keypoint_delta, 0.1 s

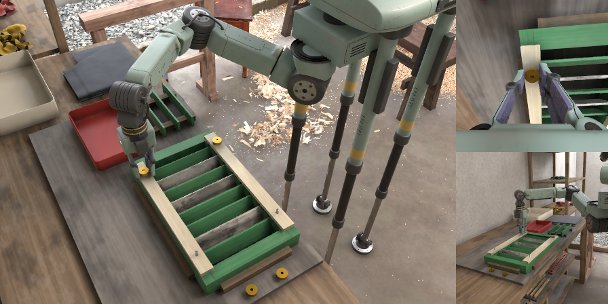R -235 879 820, 0 100 0, 89 0 46, 26. Base. Camera 981, 0 71 71, 100 0 0

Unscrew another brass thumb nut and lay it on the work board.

R500500500529500504470500497 B500500500
